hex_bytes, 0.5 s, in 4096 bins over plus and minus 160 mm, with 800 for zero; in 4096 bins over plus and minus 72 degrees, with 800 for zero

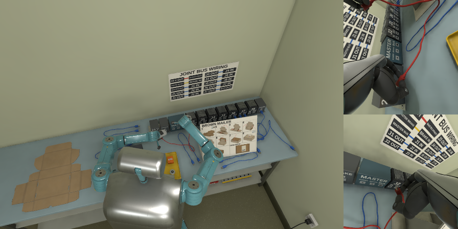R 43 1294 939, -5 100 2, 35 -1 94, 3, tips 18 34 106, 18 58 108, 6 45 63. L -159 1418 921, -24 94 24, -72 0 -69, 2, tips 18 -34 105, 18 -58 107, 6 -45 63. Base. Camera 1492, -4 78 63, 100 5 0

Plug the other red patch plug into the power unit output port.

800800800800800800FFF8008008008008008008008008006C37207DA8F17FCAB0FFF8047DE7F88058227F7800800800800800800
